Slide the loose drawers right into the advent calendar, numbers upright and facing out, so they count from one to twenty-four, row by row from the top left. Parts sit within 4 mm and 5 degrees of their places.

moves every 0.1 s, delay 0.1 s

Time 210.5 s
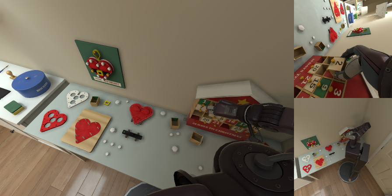C552 R575619330518582554406499533041t512512604i520565606m506565605r492534548l482533544e611536257 E474552

R500499506
R500499506501500500500
R501500505
R500500505
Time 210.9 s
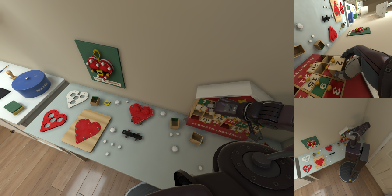C552 R576619332518582554406499533041t512512604i520565606m506565605r492534548l482533544e611536259 E474552

R500500505
R500500505
R501500505t503519496i500490498m499491498r500501499l500501499
R500500504
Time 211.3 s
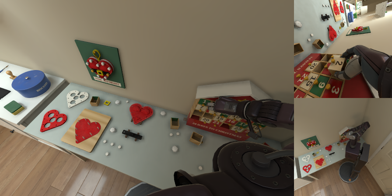C552 R576619334518582555406499533041t512512604i520565606m506565605r492534548l482533544e610536261 E474552

hold
R499499501
Rt500519497r499501499l500501500
hold
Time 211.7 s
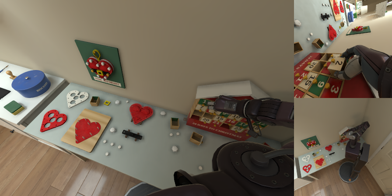C552 R577619335518582555406499533041t514512604i521565605m505565605r492534548l482534543e610536262 E474552

Rt500514498i499493499m499494499r500501500
Rt501505500i500498500m500498500r501500500
R498500500t501499500i500501500m500501500r501499500l500499500
Rt501497500i500503500m500503500r500499500
